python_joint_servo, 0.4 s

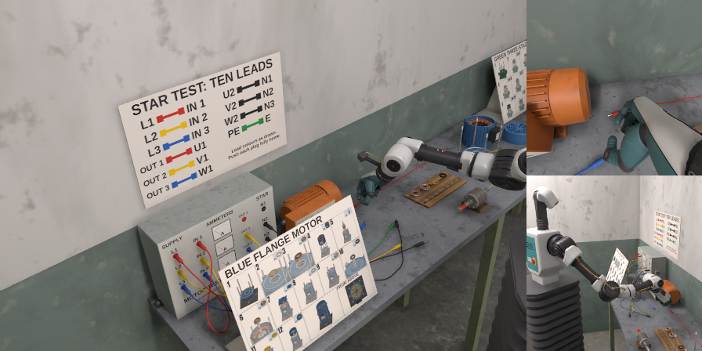R joints 20 42 68 -149 61 -116, 541 -458 61, 30 36 -88, 41 -89 -23, 11, tips 17 28 106, 18 66 108, 6 43 74, -10 40 66, -21 39 60. Torso joints 448. Base. Camera 342 872 1004, 32 -79 -52, -94 -32 -9
arm.servo_j([0.344, 0.731, 1.192, -2.597, 1.067, -2.029])
arm.gripper.move(0.011)
arm.move_thumb(0.017, 0.028, 0.106)
arm.move_index(0.018, 0.066, 0.108)
arm.move_middle(0.006, 0.043, 0.074)
arm.move_ring(-0.010, 0.040, 0.066)
arm.move_little(-0.021, 0.039, 0.060)
torso.move(0.448)
base.move(0.000, 0.000, 0.000)

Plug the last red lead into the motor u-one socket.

arm.servo_j([0.396, 0.749, 0.984, -2.563, 0.844, -2.426])
arm.move_thumb(0.017, 0.028, 0.107)
arm.move_index(0.018, 0.065, 0.108)
arm.move_middle(0.006, 0.044, 0.073)
arm.move_ring(-0.010, 0.040, 0.065)
arm.move_little(-0.022, 0.039, 0.059)
